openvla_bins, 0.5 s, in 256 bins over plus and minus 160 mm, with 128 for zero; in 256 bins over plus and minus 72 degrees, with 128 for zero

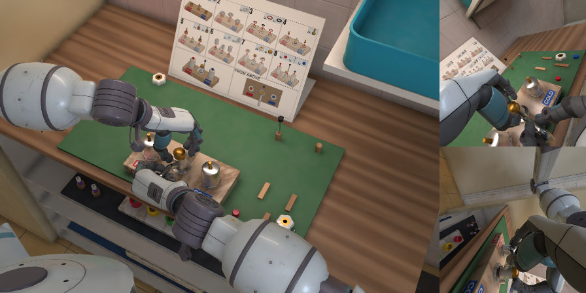R -136 70 1113, 10 -23 97, -94 -34 1, 6, tips 22 44 153, 31 73 155, 6 68 151. L -100 13 1155, 2 61 79, -86 41 -29, 36, tips 22 -30 153, 34 -86 155, 8 -86 154. Base. Camera 1043, -1 -60 -80

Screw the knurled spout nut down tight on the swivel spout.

128 128 128 128 128 128 0 128 127 128 128 128 128 128 128 128 128 127 128 128 110 104 77 128 128 128 128 128 128 128 128 128 128 128 128
